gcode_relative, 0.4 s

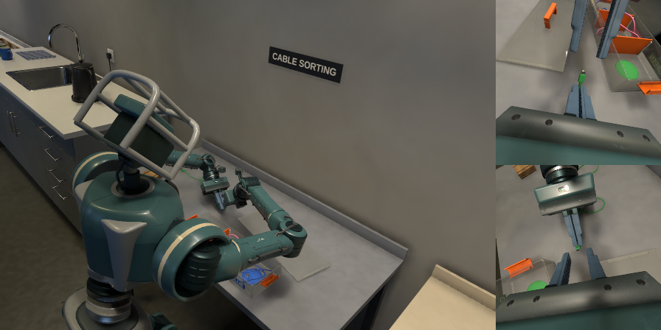R 504 153 92, 16 63 -76, 97 -24 1, 30. L 516 205 38, -19 -77 -62, -97 25 -1, 2. Base. Camera -323 -706 917, 64 60 -48, 71 -70 7

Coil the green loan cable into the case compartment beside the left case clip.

T1 G91 G1 X3.4 Y14.5 Z-18.8 A0.0 B0.0 C0.0 S27.1
T2 G91 G1 X0.0 Y0.0 Z0.0 A0.0 B0.0 C0.0 S0.0
